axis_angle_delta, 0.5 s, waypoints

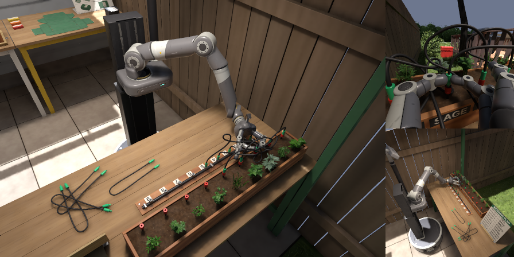R 771 294 975, 97 -25 -2, -25 -97 0, 4, tips 0 -16 159, 30 95 175, 0 11 160, -30 104 173. Base. Camera 1258 -405 1873, -59 39 -70, 52 85 4

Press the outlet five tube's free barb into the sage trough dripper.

position: -0.1 0.0 -2.0; rotation: -0.32 -0.95 0.00 0.5; gripper: 0.0; thumb: 0.0 1.8 -1.2; index: 0.0 0.0 0.0; middle: 0.0 -2.6 -1.8; ring: 0.0 0.4 -0.3
base: 0.0 0.0 0.0
